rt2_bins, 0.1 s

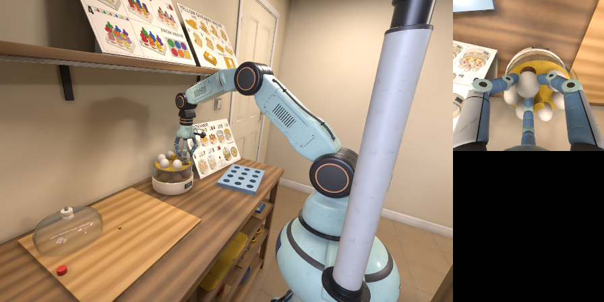R 617 -105 174, 1 0 -100, 40 92 1, 36, tips 0 -27 146, 22 12 146, -23 13 146. Base. Camera 21 619 540, 43 -83 -34, -87 -49 8

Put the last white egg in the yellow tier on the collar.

0 128 128 123 128 128 128 216 128 128 128 128 128 128 128 128 128 128 128 128
